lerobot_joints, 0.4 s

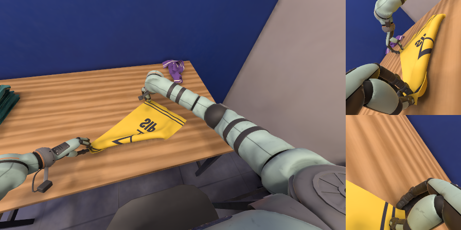R joints 67 18 -43 62 57 -76 48, 643 -24 832, -5 -2 -100, 94 34 -5, 18, tips 13 25 103, 17 55 105, 4 58 105. L joints 1 61 -8 126 82 -49 -1, 407 248 851, 20 -20 -96, -68 68 -28, 0, tips 15 -36 103, 19 -46 105, 3 -46 104. Torso joints 225. Base. Head -15 45. Camera 147 -20 1340, 57 -18 -80, -26 -97 4
{"right_j1.pos": 66.5, "right_j2.pos": 17.6, "right_j3.pos": -43.2, "right_j4.pos": 61.7, "right_j5.pos": 57.4, "right_j6.pos": -76.3, "right_j7.pos": 48.0, "right_grip.pos": 22, "right_thumb_x.pos": 13.3, "right_thumb_y.pos": 25.3, "right_thumb_z.pos": 103.4, "right_index_x.pos": 17.4, "right_index_y.pos": 54.5, "right_index_z.pos": 104.5, "right_middle_x.pos": 3.6, "right_middle_y.pos": 57.5, "right_middle_z.pos": 104.7, "left_j1.pos": 1.1, "left_j2.pos": 61.2, "left_j3.pos": -8.0, "left_j4.pos": 126.3, "left_j5.pos": 81.8, "left_j6.pos": -49.5, "left_j7.pos": -1.2, "left_grip.pos": 0, "left_thumb_x.pos": 14.8, "left_thumb_y.pos": -36.3, "left_thumb_z.pos": 103.0, "left_index_x.pos": 19.1, "left_index_y.pos": -46.4, "left_index_z.pos": 105.0, "left_middle_x.pos": 3.2, "left_middle_y.pos": -45.7, "left_middle_z.pos": 104.3, "t1.pos": 225.1, "forward.pos": 0.0, "left.pos": 0.0, "turn_left.pos": 0.0, "pan.pos": -15.0, "tilt.pos": 45.0}

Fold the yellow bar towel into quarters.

{"right_j1.pos": 65.9, "right_j2.pos": 18.0, "right_j3.pos": -43.2, "right_j4.pos": 63.2, "right_j5.pos": 57.3, "right_j6.pos": -77.0, "right_j7.pos": 48.8, "right_grip.pos": 0, "right_thumb_x.pos": 14.8, "right_thumb_y.pos": 41.7, "right_thumb_z.pos": 99.2, "right_index_x.pos": 17.3, "right_index_y.pos": 44.4, "right_index_z.pos": 102.0, "right_middle_x.pos": 3.6, "right_middle_y.pos": 51.9, "right_middle_z.pos": 103.1, "left_j1.pos": 1.1, "left_j2.pos": 61.2, "left_j3.pos": -8.0, "left_j4.pos": 126.3, "left_j5.pos": 81.8, "left_j6.pos": -49.5, "left_j7.pos": -1.2, "left_grip.pos": 0, "left_thumb_x.pos": 14.6, "left_thumb_y.pos": -51.9, "left_thumb_z.pos": 95.4, "left_index_x.pos": 16.8, "left_index_y.pos": -33.7, "left_index_z.pos": 99.8, "left_middle_x.pos": 3.6, "left_middle_y.pos": -40.6, "left_middle_z.pos": 101.6, "t1.pos": 225.0, "forward.pos": 0.0, "left.pos": 0.0, "turn_left.pos": 0.0, "pan.pos": -14.9, "tilt.pos": 45.0}
